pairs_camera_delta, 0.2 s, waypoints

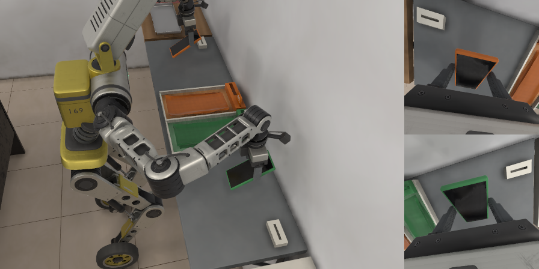R 159 98 1090, 6 67 74, 18 73 -66, 75. L -57 -433 1565, 6 65 75, 25 72 -64, 75. Base. Camera 1845, 6 -68 -73

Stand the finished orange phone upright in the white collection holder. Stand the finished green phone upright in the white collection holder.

R: position x=+2 y=-44 z=+25 rotation rx=+1.6 ry=+6.2 rz=-6.3 grip=-10 | L: position x=+21 y=+18 z=-31 rotation rx=+2.0 ry=+6.7 rz=-5.4 grip=-10 | base forward=+0 left=+0 turn_left=+0.0
